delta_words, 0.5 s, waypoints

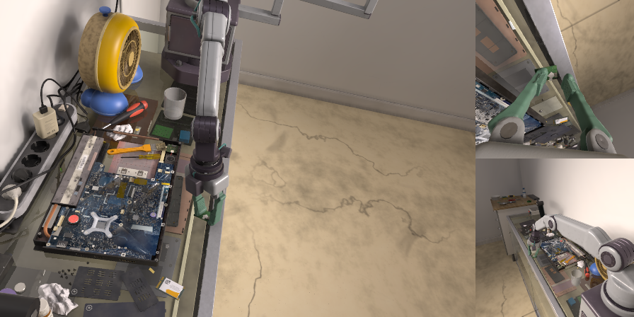R 70 685 499, 16 98 -15, 72 -22 -66, 26. Camera 708, 14 70 70, 98 -20 0

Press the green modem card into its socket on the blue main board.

R right 2 down 4 away 9 tipaway 2 cw 16 tipleft 2 open 1
